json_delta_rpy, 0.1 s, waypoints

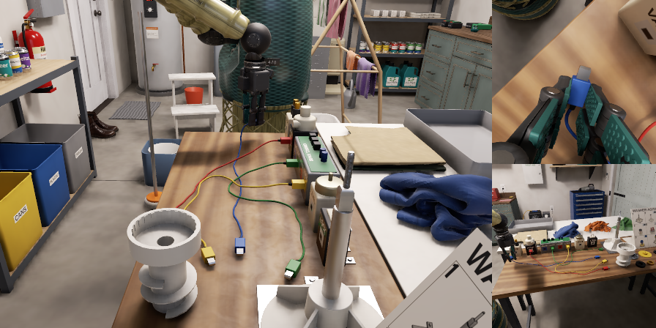R 568 -89 871, 1 0 -100, 86 51 1, 18. Base. Camera 1691 -164 1242, -90 4 -42, 4 100 2

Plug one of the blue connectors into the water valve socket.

{"arm": {"position": {"x": -0.3, "y": 6.9, "z": 2.5}, "rotation": {"roll": -0.1, "pitch": 0.1, "yaw": -10.1}, "grip": 0.00}, "base": {"forward": 0.0, "left": 0.0, "turn_left": 0.1}}
